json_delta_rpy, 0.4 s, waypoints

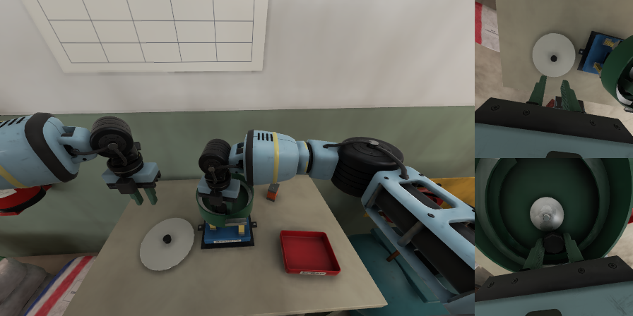R 428 32 186, 0 -1 -100, -25 -97 1, 38. L 422 245 252, 0 0 -100, 0 -100 0, 30. Base. Camera 118 -4 624, 80 -4 -60, -4 -100 0

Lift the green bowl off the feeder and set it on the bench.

{"right": {"position": {"x": -0.1, "y": 0.0, "z": -3.2}, "rotation": {"roll": -0.1, "pitch": -0.3, "yaw": 0.1}, "grip": 0.47}, "left": {"position": {"x": -0.2, "y": -0.1, "z": 0.3}}, "base": {"forward": -0.1, "left": 0.1, "turn_left": 0.0}}
